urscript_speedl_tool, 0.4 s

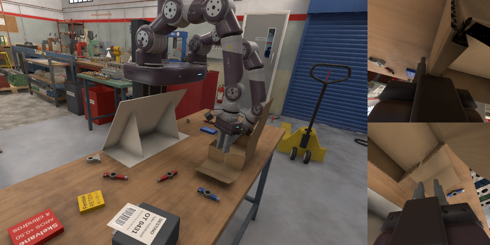R 181 355 676, -4 100 -1, 50 2 -87, 26. L 298 436 935, -34 88 33, -54 11 -84, 18. Base. Camera 463, 3 36 93, 100 -7 0

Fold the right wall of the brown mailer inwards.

speedl(in_tool([-0.134, 0.073, 0.018, 0.21, -0.02, 1.38]), a=5) # right
rq_move(229) # right
speedl(in_tool([-0.001, 0.000, 0.000, 0.01, 0.00, 0.01]), a=5) # left
rq_move(211) # left
set_base([0.000, 0.000, 0.000])
